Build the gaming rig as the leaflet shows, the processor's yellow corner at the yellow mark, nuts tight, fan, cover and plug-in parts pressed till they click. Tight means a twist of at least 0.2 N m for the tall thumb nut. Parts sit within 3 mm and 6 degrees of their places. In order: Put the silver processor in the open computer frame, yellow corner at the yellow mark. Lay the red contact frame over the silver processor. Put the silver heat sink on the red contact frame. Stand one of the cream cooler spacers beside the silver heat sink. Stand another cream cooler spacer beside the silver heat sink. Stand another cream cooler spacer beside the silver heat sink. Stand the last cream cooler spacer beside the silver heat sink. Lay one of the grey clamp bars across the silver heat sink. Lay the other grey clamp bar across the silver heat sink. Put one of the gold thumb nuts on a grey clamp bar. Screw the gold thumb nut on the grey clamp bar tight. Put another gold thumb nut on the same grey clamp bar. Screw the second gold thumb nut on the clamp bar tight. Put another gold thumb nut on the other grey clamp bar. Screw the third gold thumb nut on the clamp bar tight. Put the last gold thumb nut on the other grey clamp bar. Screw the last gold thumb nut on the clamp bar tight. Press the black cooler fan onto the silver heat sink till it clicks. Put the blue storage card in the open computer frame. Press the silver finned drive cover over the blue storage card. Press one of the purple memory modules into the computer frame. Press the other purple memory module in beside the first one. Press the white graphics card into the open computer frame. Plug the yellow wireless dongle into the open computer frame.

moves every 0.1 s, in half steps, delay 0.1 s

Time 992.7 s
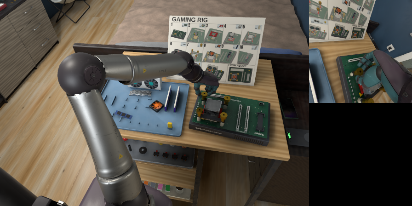C547 R535667414500600500590500544028t512526623i521571625m503566624r490543558l478541553e454578344

R501496497t502499501i502498500m503503501r500499504l500500503
R501488497t500502501m502499501r500501503l500500503
R501478497t500502500m501497500r500500502l500500502
R501474497r500500502
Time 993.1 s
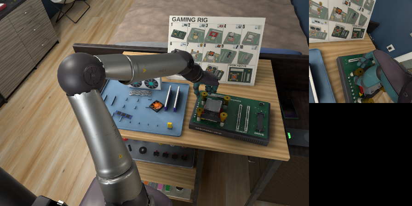C547 R535666414499600500590500544032t515523625i524570625m506571625r490542563l478540557e454577344

R501474497
Rr500499501l501500501
Rr500499501
hold
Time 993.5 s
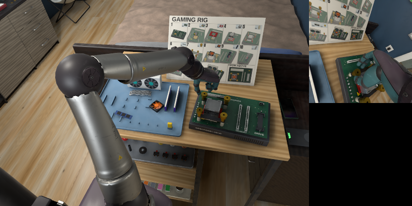C547 R535662414499600500590500544031t515524624i524570625m506570625r490541565l479540559e454577342

Rr500500501l500499501
R501498497r500500501
hold
R497490499t500487500i500512500m500512500
R493476500500498500500t500485500i500514500m500514500
R467470504500494500500
R432476508500486500500
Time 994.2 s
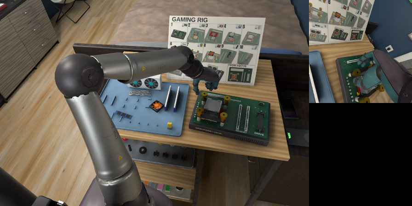C547 R535661414500600500590500544049t515515624i524579626m507579625r490540566l478539560e453576341

R394494515500480500500
R376510519500476500500i500501500
R370522521500474500500
R372532520500474500500
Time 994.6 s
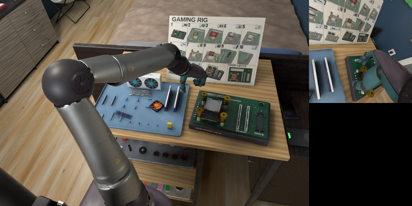C547 R521659417500600500585500553060t515509624i524584625m507584625r490540566l478539560e449574334

R373544519500474500500e458506481
R377556517500476500500
R390570516500478500500
R407584512501482502500
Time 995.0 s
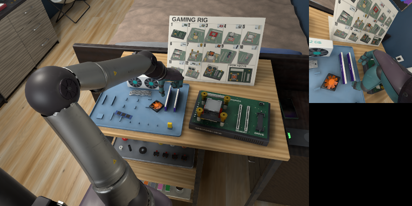C547 R499666421500600500576500565060t515509624i524584625m507584625r490540566l478539560e442575330

R431586509501486502500
R458578504
R479556501
R495532499
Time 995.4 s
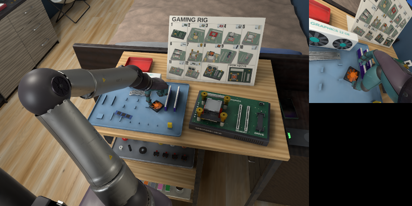C547 R486680423500600500570500571060t515509624i524584625m507584625r490540566l478539560e436579335

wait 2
R501498497
hold
R501500497
R501508497500498500500
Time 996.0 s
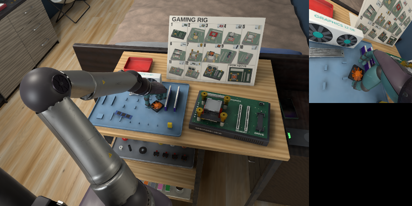C547 R485684423500600500570500572060t515509624i524584625m507584625r490540566l478539560e435580337

R499518498
R499524498
R501524497
hold
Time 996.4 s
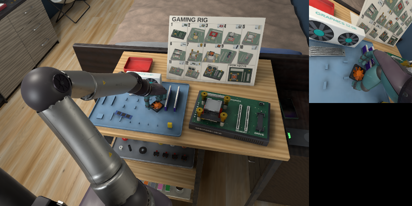C547 R484686423500600500569500572060t515509624i524584625m507584625r490540566l478539560e435581338

hold
hold
hold
Rt500506500i500495500m500495500
hold
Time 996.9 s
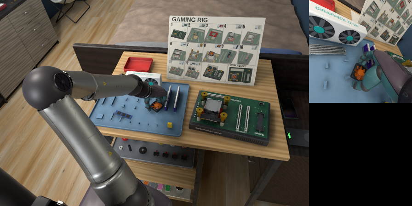C547 R484688423500600500569500572060t515509624i524584625m507584625r490540566l478539560e435581340

Ri500495500m500495500
Rt500504500i500495500m500495500
Rt500504500i500495500m500495500
Rt500499500i500495500m500499500
Rt501506499i500498499m500497499
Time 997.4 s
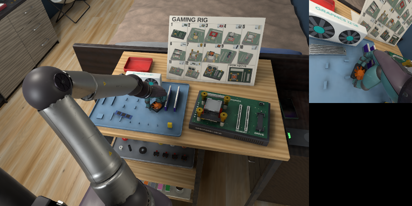C547 R484688423500600500569500572048t515515624i524577626m507577626r490540566l478539560e435581340

Rt501517498i499493499m500493498r500500497l501501498
Rt502528494i499488498m499488496
Rt502529493i498487497m499487496r500500497l501500497
R502496499t502529493i498484497m499485496r500500497l501500497
